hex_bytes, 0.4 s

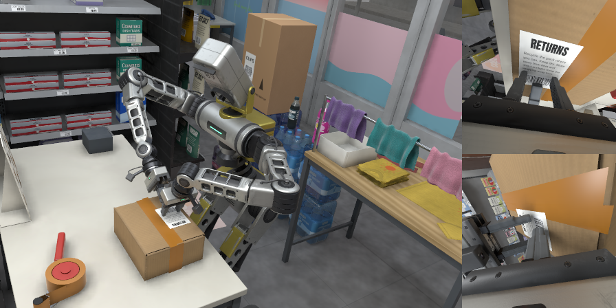R -123 837 1187, 45 60 -66, -35 80 49, 0. L -103 836 1160, -25 90 36, -82 0 -57, 44. Base. Camera 956, 5 46 89, 99 -12 0

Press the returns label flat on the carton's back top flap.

800800800800800800FFF8867FE7C48008008009A6800800800
